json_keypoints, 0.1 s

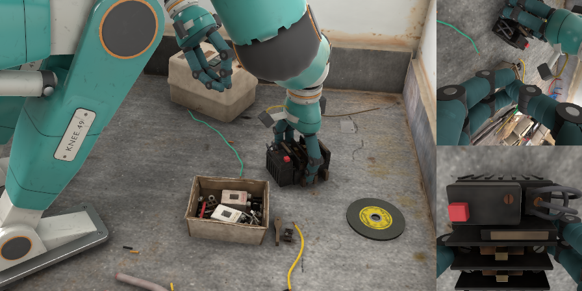R 478 -195 28, 0 -1 -100, 21 98 -1, 62, tips 0 -45 146, 12 34 146, -12 33 146. L 403 -60 166, 7 -71 -70, 31 -65 70, 0, tips 0 5 145, 12 -3 146, -12 -3 146. Camera -85 -719 651, 46 64 -61, 81 -59 0
{"right": {"points": [478.3, -194.3, 147.9, 469.7, -235.3, 28.2, 486.6, -155.1, 27.6], "thumb": [0.0, -45.3, 145.6], "index": [11.5, 34.4, 146.5], "middle": [-11.5, 33.1, 146.4]}, "left": {"points": [394.5, 25.2, 250.1, 405.9, -66.8, 173.3, 399.8, -53.8, 159.4], "thumb": [0.0, 5.3, 144.7], "index": [11.5, -3.0, 146.0], "middle": [-11.5, -2.9, 146.4]}}

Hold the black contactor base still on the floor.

{"right": {"points": [478.8, -193.5, 143.9, 471.9, -227.2, 24.1, 485.6, -161.7, 23.6], "thumb": [0.0, -17.2, 140.8], "index": [11.5, 10.8, 140.5], "middle": [-11.5, 10.5, 140.5]}, "left": {"points": [394.4, 25.2, 250.2, 405.8, -66.8, 173.4, 399.7, -53.8, 159.5], "thumb": [0.0, 3.6, 143.6], "index": [11.5, -1.6, 145.9], "middle": [-11.5, -1.6, 145.9]}}
